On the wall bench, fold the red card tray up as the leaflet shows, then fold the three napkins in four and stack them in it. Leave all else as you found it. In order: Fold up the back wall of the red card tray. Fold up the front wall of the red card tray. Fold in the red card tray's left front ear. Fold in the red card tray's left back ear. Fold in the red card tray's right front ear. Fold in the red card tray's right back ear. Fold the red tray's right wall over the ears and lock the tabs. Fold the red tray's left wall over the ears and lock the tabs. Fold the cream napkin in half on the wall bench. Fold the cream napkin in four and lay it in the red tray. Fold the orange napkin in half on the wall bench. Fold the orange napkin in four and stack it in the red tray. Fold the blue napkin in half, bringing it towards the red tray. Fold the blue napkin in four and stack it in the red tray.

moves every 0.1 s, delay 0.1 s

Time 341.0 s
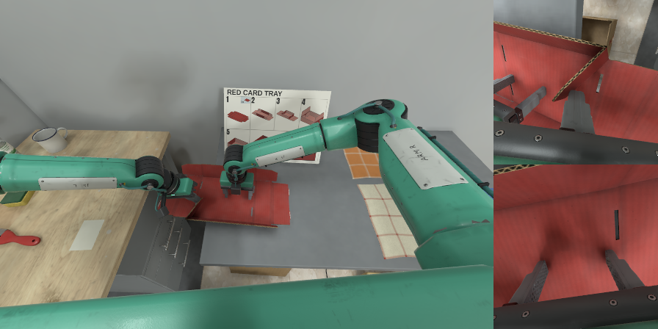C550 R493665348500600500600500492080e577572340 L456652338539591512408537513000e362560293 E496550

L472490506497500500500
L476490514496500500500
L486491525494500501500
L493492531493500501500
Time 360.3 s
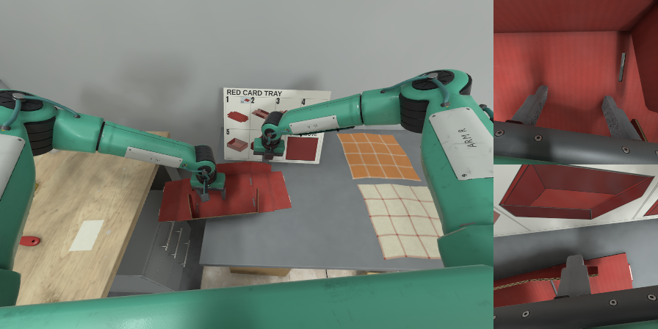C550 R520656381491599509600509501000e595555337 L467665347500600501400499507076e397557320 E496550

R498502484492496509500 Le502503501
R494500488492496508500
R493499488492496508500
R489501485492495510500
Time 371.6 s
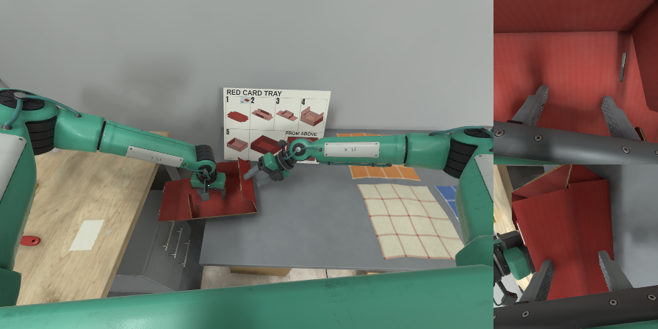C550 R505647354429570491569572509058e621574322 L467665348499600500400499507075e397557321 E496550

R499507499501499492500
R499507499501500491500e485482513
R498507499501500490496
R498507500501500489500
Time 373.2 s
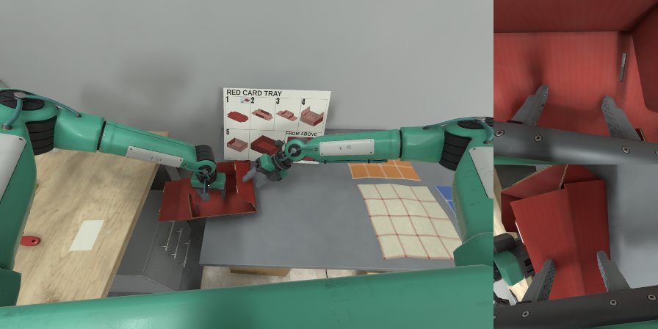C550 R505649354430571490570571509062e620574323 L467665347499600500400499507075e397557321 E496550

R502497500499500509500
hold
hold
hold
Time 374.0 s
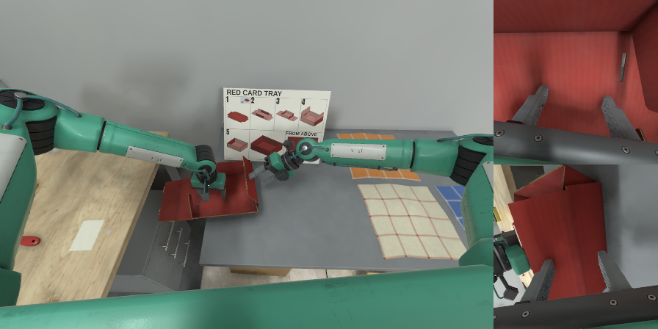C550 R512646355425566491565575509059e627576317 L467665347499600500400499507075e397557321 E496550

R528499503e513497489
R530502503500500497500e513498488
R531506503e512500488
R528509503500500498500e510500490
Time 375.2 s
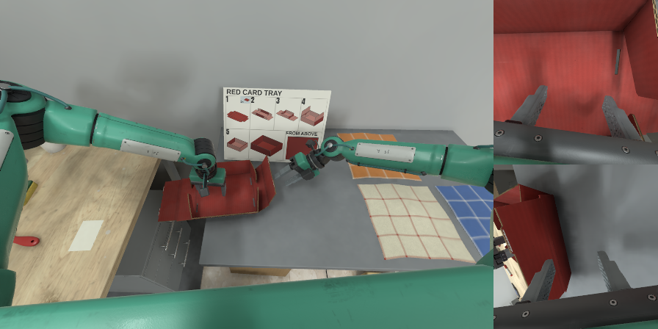C550 R533651357429570491569572509059e637575307 L469656346500600500401500512079e395551319 E496550

L506483487499518498500
L506483486499519498503e497489498
L505483486499518497500e498489498
L505484486500518498505e498491498
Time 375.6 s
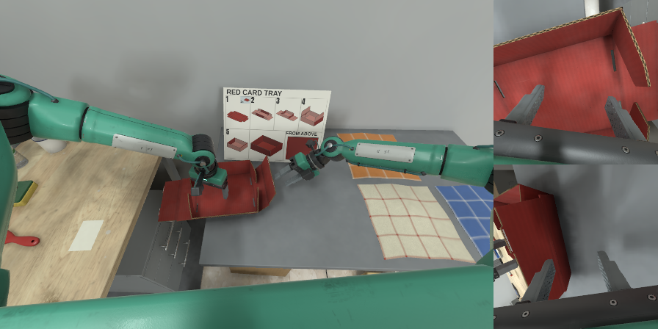C550 R533651357429570491569572509059e637575307 L471650341503600499407503537085e394547318 E496550

L503490488500518499500
L502496490500517499503
L501498491500516499500
L501500491500516500505
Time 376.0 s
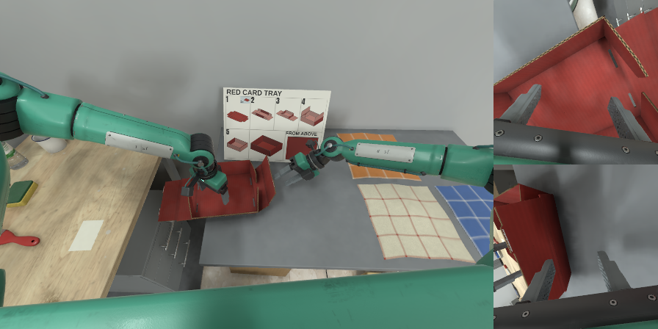C550 R533651357429570491569572509059e637575307 L473647337504600498418504557093e393545318 E496550

L501500490500516500500
L501500490500516500504
L501499490500516500500
L501499491500516500504
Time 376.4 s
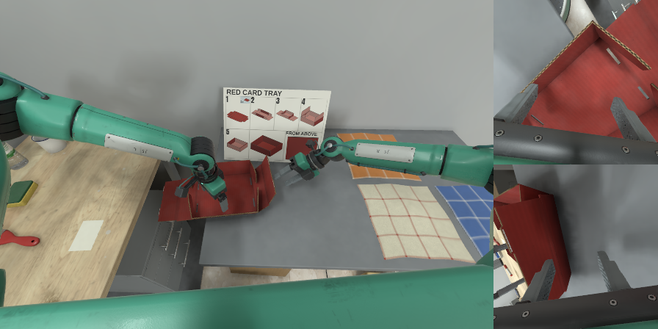C550 R533651357429570491569572509059e637575307 L473647334503600497433505574102e393545318 E496550

L501499491500516500500
L501499491500516500504e505497502
L501499490500516500500
L501501491501515500500
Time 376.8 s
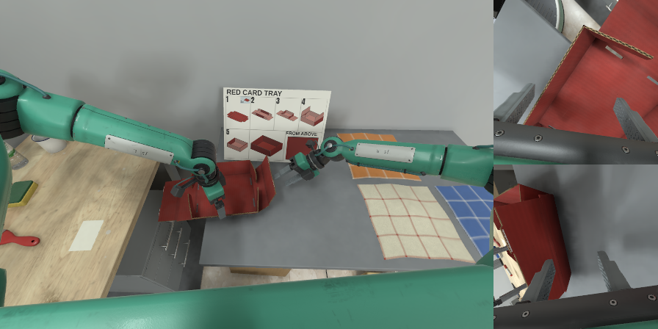C550 R533651357429570491569572509059e637575307 L474647330502600496455505589110e395544318 E496550

L500508494500510500500
L499515497500504500500
L499519498
L499520499
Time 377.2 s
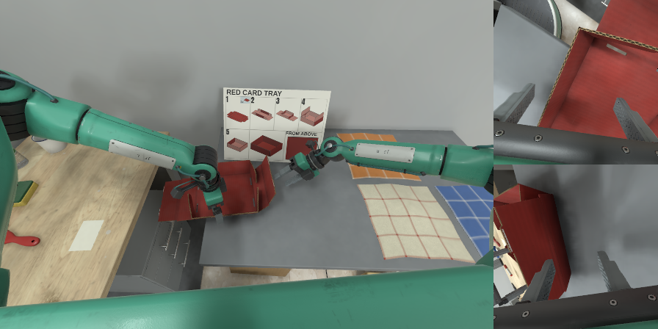C550 R533651357429570491569572509059e637575307 L474652329502600496464504593110e396548319 E496550

L500519499
L500517499
L499511498
hold
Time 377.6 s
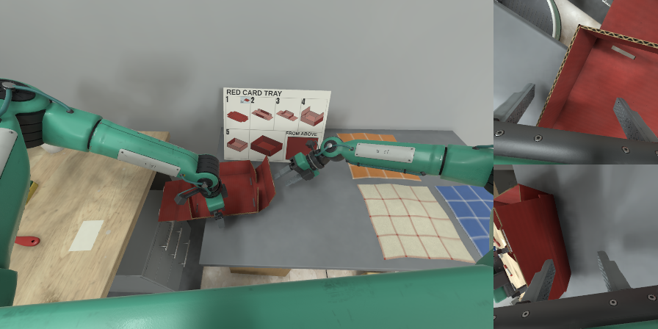C550 R533651357429570491569572509059e637575307 L474659329502600496463504593110e397552320 E496550

L499500499
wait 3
L499499498
hold
L498499498
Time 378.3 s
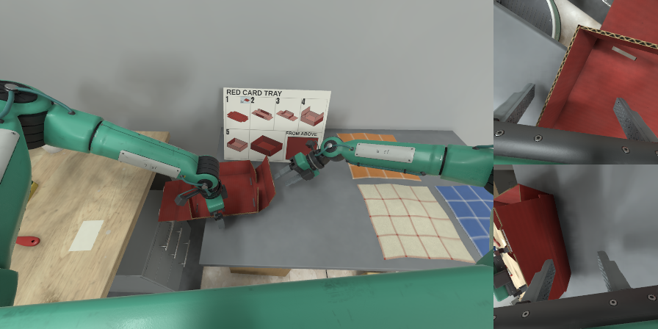C550 R533651357429570491569572509059e637575307 L474660328502600496464504593110e397553320 E496550

hold
hold
hold
L500503499
L500507499
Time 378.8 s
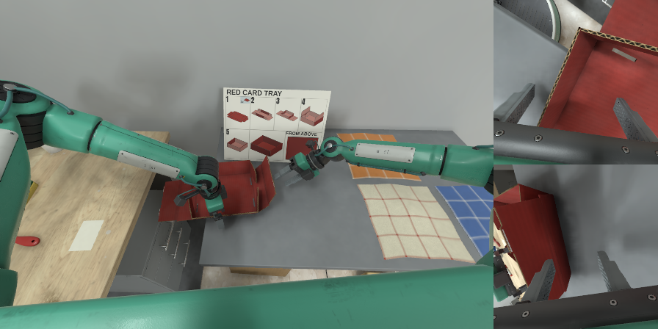C550 R533651357429570491569572509059e637575307 L474660328502600496463504593110e397553320 E496550

L499510499
L499509499
L500507499
L500505499
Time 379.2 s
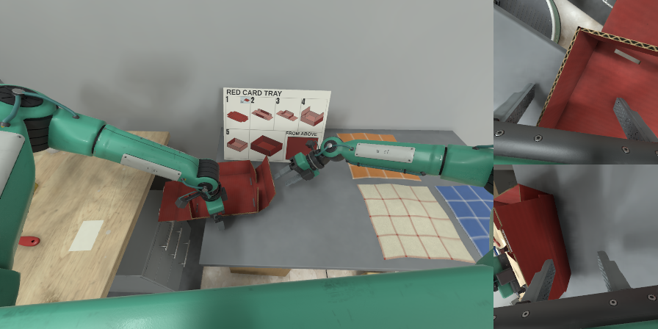C550 R533651357429570491569572509059e637575307 L474664328502600496463504593110e398556321 E496550

L500504499
L499504499
L499505499
L499506499499500500492
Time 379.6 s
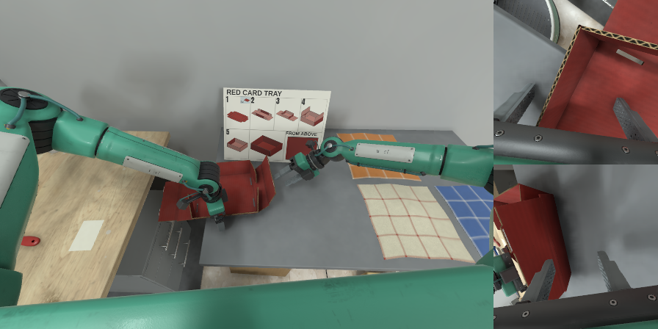C550 R533651357429570491569572509059e637575308 L474665329501600497463503593109e398557321 E496550

L499506500
L498506501498500499489
L498506501
L498506501498500499492
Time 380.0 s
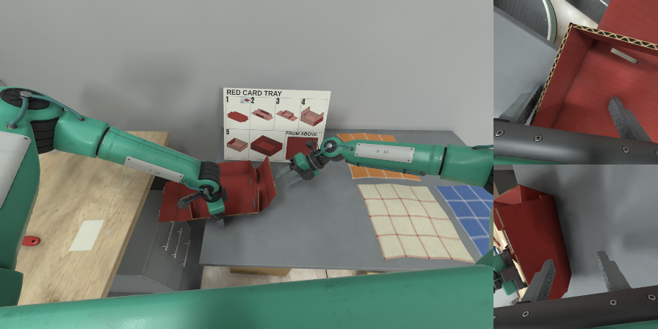C550 R533651357429570491569572509059e636575308 L474665330501600498463502593093e398557321 E496550

L497506502e499502500
L497506501497500499492
L497506503
L497506502497500499492
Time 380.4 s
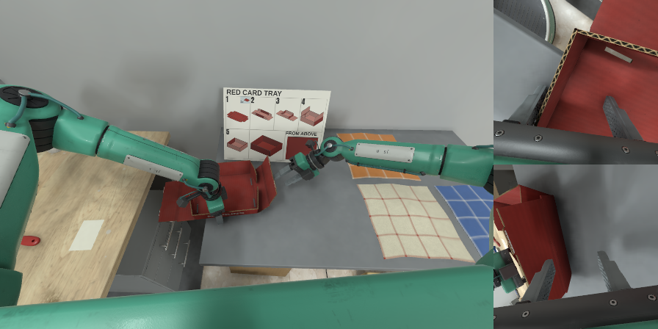C550 R533651357429570491569572509059e636575308 L473665332501600498463502593078e398556322 E496550

L497506503
L497506502
hold
hold
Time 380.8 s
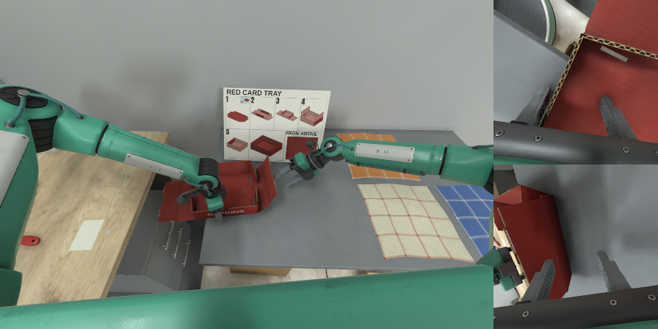C550 R533651357429570491569572509059e636575308 L472665334501600498463502593069e398556322 E496550

hold
R491494498 L498506500498500499497
R483489497
R476487496500500501500 L498506500
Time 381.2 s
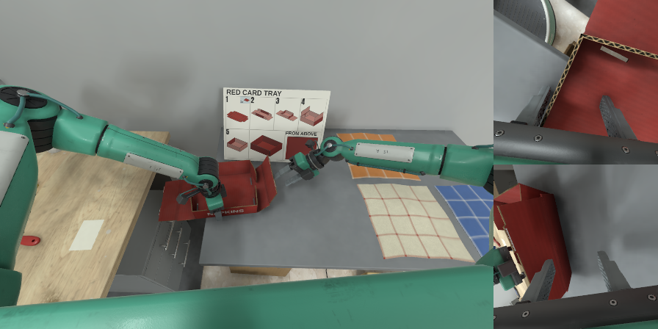C550 R532650357429570491569572509059e636575309 L472665334501600498463502593068e398556322 E496550

R474489496500500502503
R472490496
R471492496
R471494497500500501500
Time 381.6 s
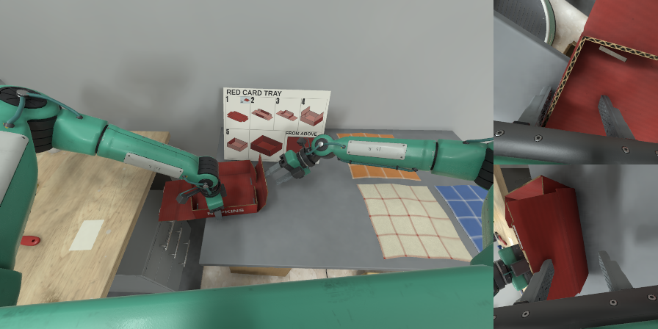C550 R520645355428568490568573509062e631574314 L472665334501600498463503593065e398556321 E496550

R473496496500500502500e484500514
R477499497
R482502497
R485505498500500502500
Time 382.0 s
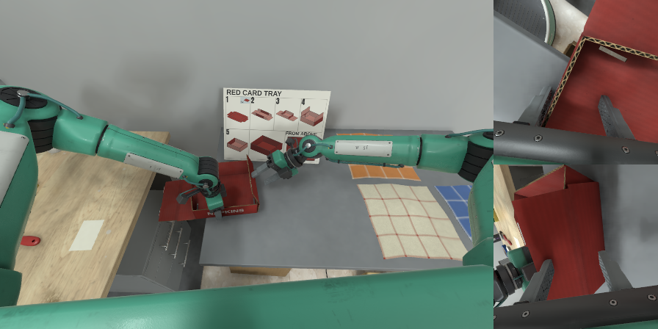C550 R511645354426567491566574509062e627574318 L472665334501600498463503593065e398556321 E496550

R487506498
R489507498500500495500
R491508498501499487500
R493508498502499484497
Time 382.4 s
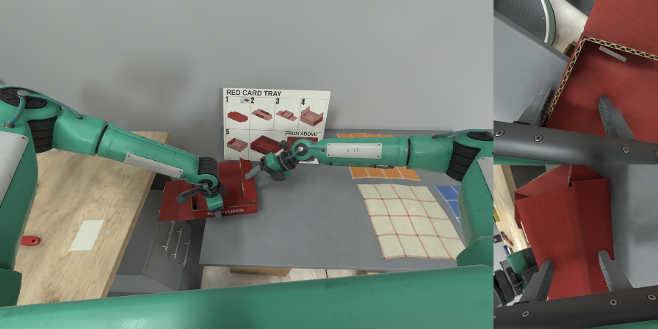C550 R505647353427568491567574509062e622575321 L472665334501600498463503593066e398556321 E496550

R495507499502500484500
R498505499501500489500
Re490490507
hold
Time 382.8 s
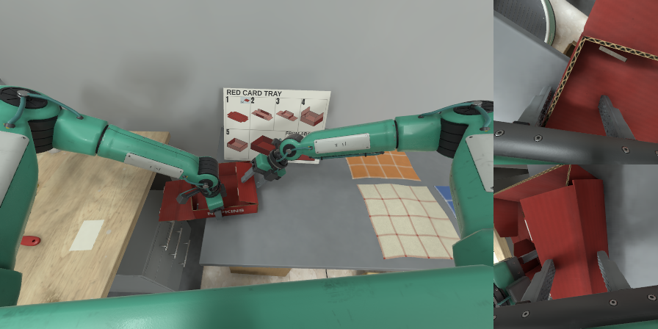C550 R504650353442581492580559511059e614564328 L473665334501600498463503593066e398556322 E496550

hold
hold
hold
R499504499501500494500
R498506499502500489497
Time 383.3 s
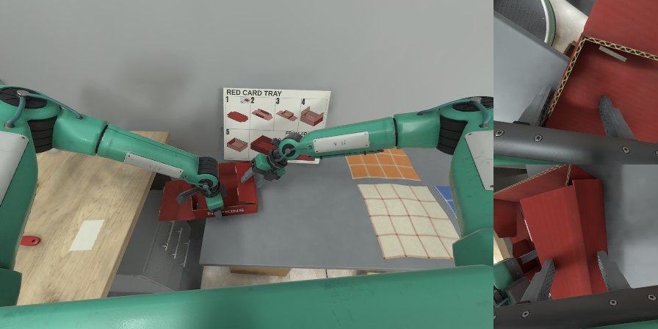C550 R504650353442581492581558511060e611562330 L472665334501600498463503593066e398556321 E496550

R498507499502500486500
R498507499501500488500
R499505499500500493500
R500503499500499497500
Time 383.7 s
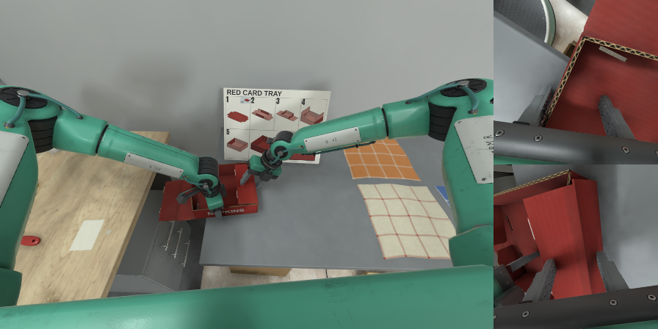C550 R504652353456590495589544512056e603556334 L473665334501600498463503593066e398556322 E496550

hold
R500501499500500499500
hold
hold
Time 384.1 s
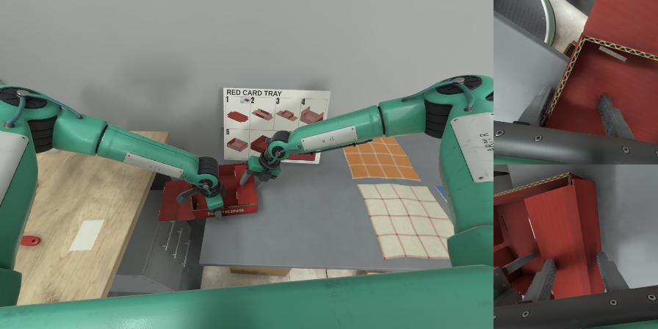C550 R504652353457590495589543512057e603555334 L472665334501600498463503593066e398556321 E496550

R500504499500500495497
R499507499501500490500
R500508499501500489495
R500508499501500491500 L498506498
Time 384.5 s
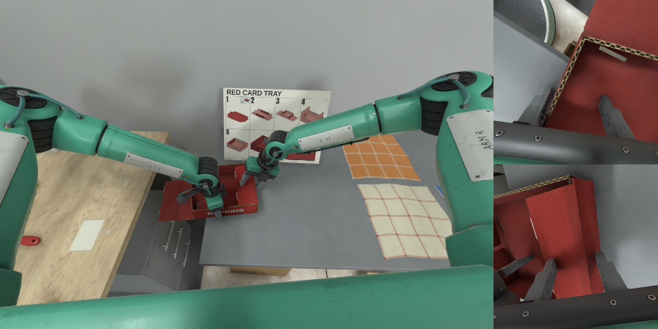C550 R503654353465593496593536512051e597553336 L472665334501600498463503593066e398556321 E496550

R501506499
R501503499500499497500
hold
R501501499500500499500
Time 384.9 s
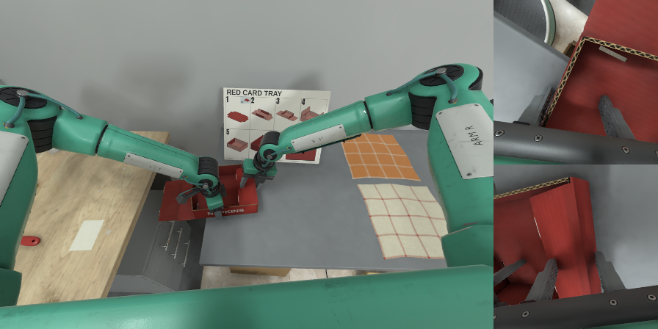C550 R504655353470595496595530513052e595552337 L473665334501600498463503593066e398556321 E496550

hold
hold
R501504499500500496495
R502507499501500493488
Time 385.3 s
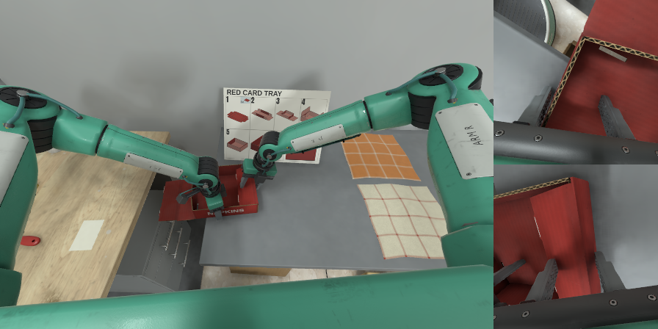C550 R504656353472596497595529512048e594552337 L472665334501600498463503593066e398556321 E496550

R503509500501500491500
R503509500501500492500
R502507499500500495500e493506502
R501504499
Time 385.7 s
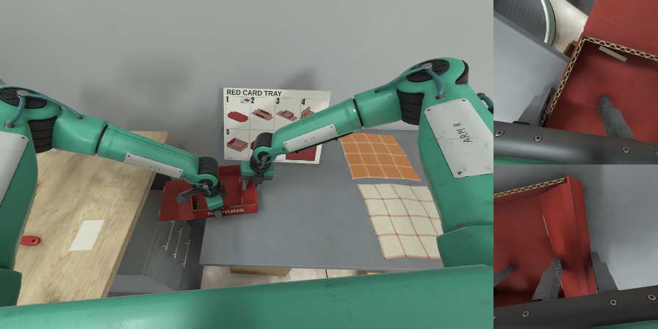C550 R505657353482598498597519513040e589550339 L473665334502600498463503593066e398556321 E496550

hold
hold
R503503500500499496491
R504505500501499493483
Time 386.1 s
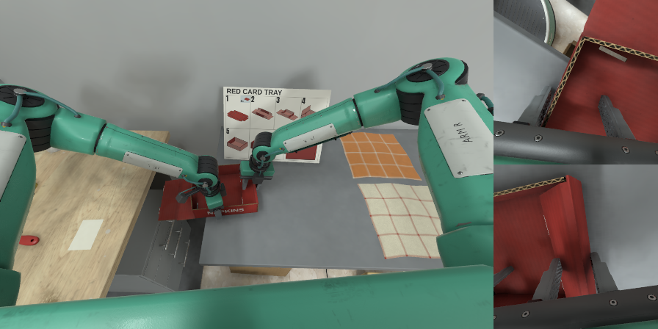C550 R505657353483599498598517513040e588550339 L472664334501600498463503593066e398555321 E496550

R505506500501500493500
R503505500501500495500e493507502
Re498509501
R502504500500500498500
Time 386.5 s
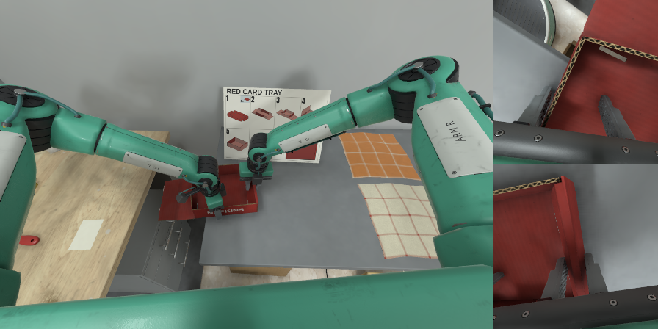C550 R506659354491600499599509513024e585551339 L473664334502600498463503593066e398555321 E496550

hold
hold
R503502500500500498493
R504501500500500496490
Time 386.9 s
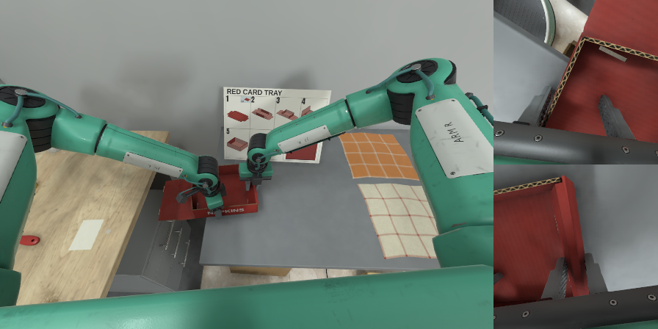C550 R506659354492600499599508513024e585551340 L473664334502600498463503593066e398555321 E496550

R505501500501500494500
R506501500501500493484 L498506498498500500500
R506501500501500494500
R506502500500500496475
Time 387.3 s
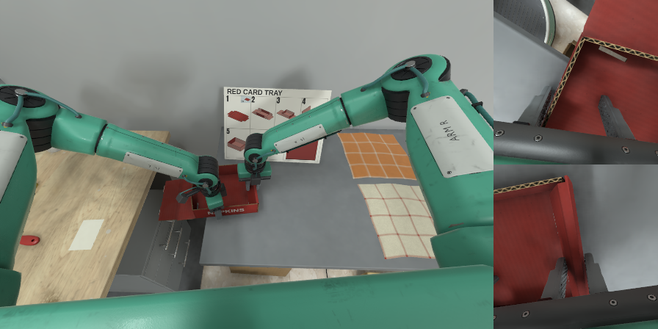C550 R507659354498600500599502513025e582550340 L473664334502600498464503593066e398555321 E496550

R506502500
R506502500
hold
hold
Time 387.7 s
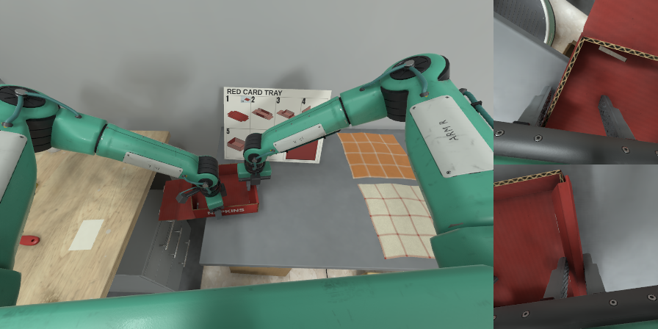C550 R507659354498600500599502513020e582549340 L473664334502600498464503593066e398555321 E496550

hold
hold
hold
R502503499500500498510
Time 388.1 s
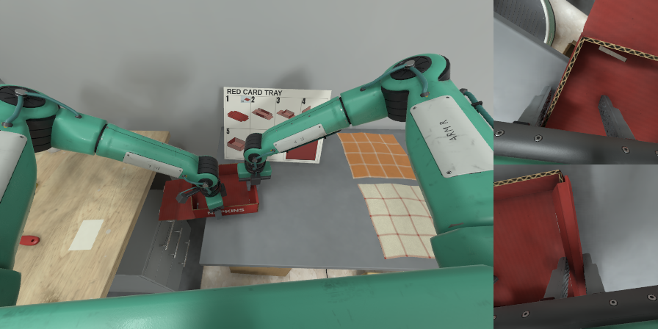C550 R507659354498600500599502513020e582550340 L473664334502600498464503593066e398555321 E496550

R498504499500500498509
R496505499
R497507499
R499508499
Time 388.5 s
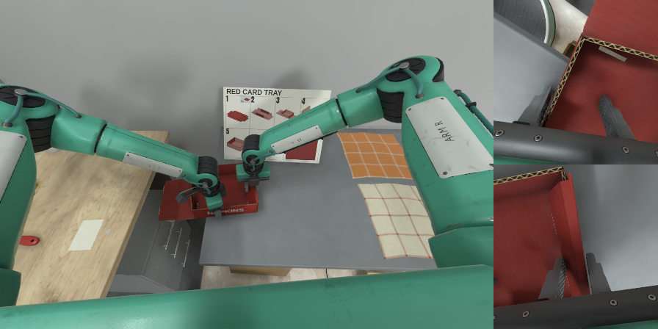C550 R506660353499600500599501513029e580550340 L473664334501600498464502593066e398555321 E496550

R500507500500500499471
R502504500
R503504500
R504503500 L499506498
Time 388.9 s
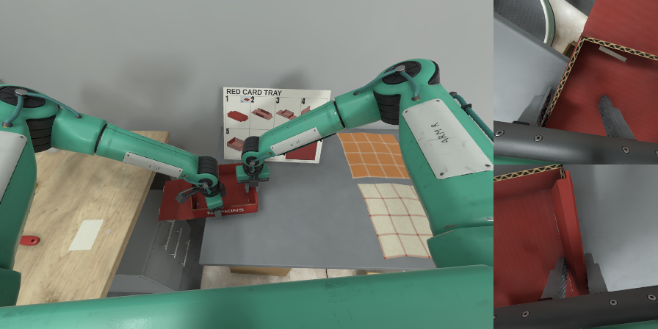C550 R506662354499600500599501513024e579552341 L472664334501600498464502593066e398555321 E496550

R505502500e506507499
R505501500e507509499
R506500500e506508499
Re501504500
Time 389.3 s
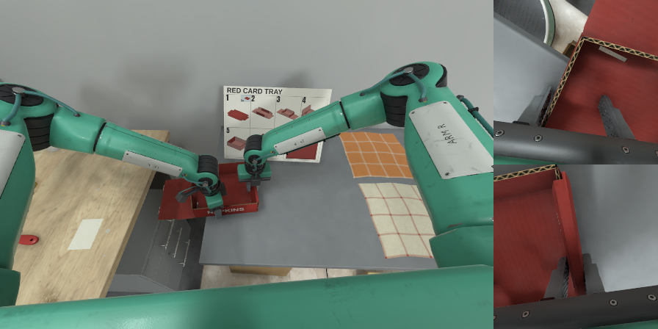C550 R507661354498600500599502513018e583553340 L473664334501600498464502593066e398555321 E496550

R503501500
hold
hold
hold
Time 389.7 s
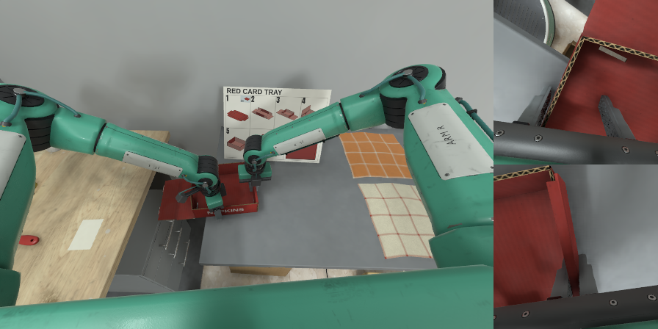C550 R508661354500600500599500513009e583554340 L473664334501600498464502593066e398555321 E496550

L499496498498500499504
L499485498
L499471499
L500461499499499500500
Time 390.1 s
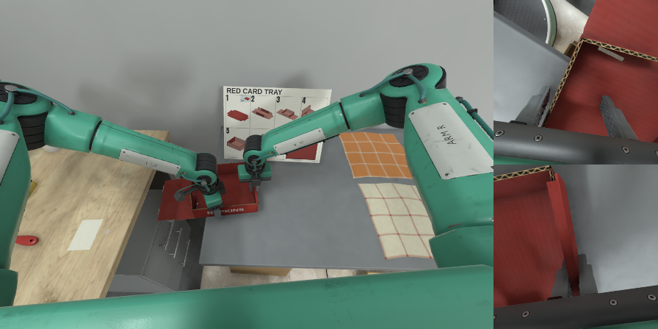C550 R508660353501600500599499513009e583554339 L472660333502600497464504593070e397553320 E496550

L500457499501497501500
R500500499 L500459500502494501493e494472494
L495473501500490500500e494482494
R500499499 L492488502497486499490
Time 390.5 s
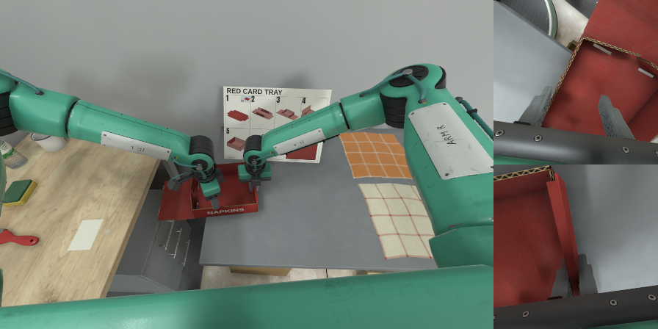C550 R508661353500600500599500513009e583554339 L472643333501600498458502591063e393543317 E496550

R501499499 L489497502496483498500
R504499499 L489498502496482498493
R510499499 L489498501496483497500
R516499499 L490498501496483497492
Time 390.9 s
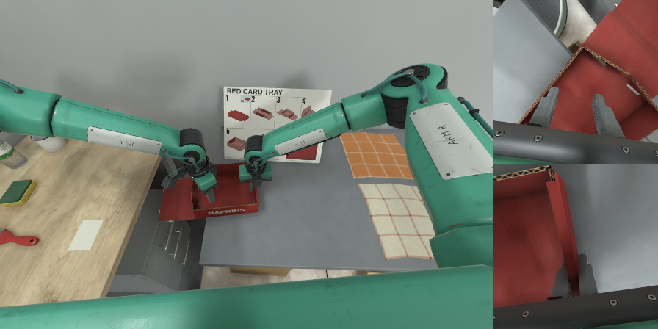C550 R509661353500600500599500513009e584554339 L468642334505600494437508578048e388542314 E496550

R521499500 L490499502496484497500
R524499500 L490499502496484496493
R528500500 L489499503497484495500
R529500499e527504492 L489500502497484495492e485505489
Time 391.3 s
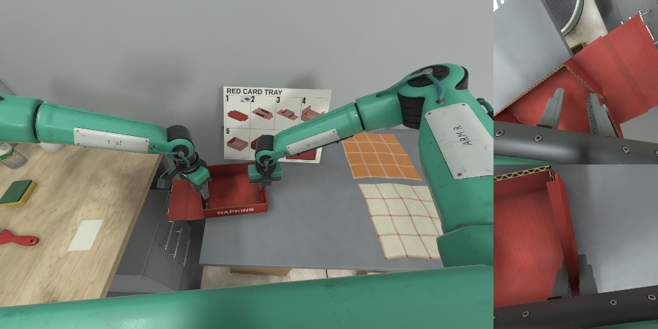C550 R520661354500600500599500513009e594553337 L462641336514598490420517557033e379545308 E496550

R530499499e528505490 L489501502496485495500
R530499500e525504490 L490501502496485494492
R528499500e526506489 L490501502497485493500
R525499499e526511488 L489502502497486493493
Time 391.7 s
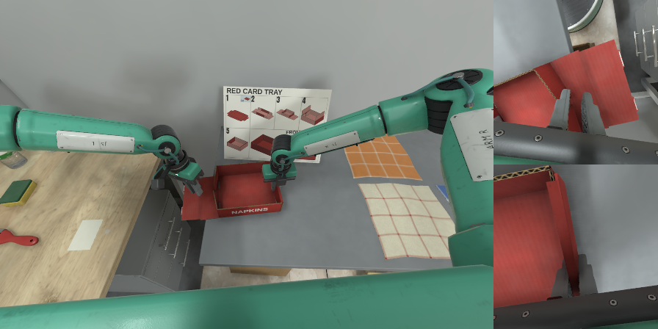C550 R532660354500600500599500513009e605554332 L458642337525596489411527537017e372547302 E496550

R522500499e523509490 L489503502498487493500
R518500499 L489504502498487492496
R513499500 L489504502498487492500
R508500500 L489505502498487491495
